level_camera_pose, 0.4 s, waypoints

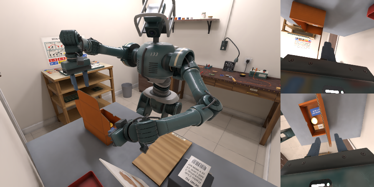R -278 251 598, 2 100 2, -65 2 -76, 44. L -120 394 440, -67 51 54, -63 0 -78, 0. Base. Camera 551, 0 44 90, 100 0 0
R431563400502600502435502424044 L470599360433551554437500422000 B500500500

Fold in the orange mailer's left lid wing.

R431584400500600499435500424012
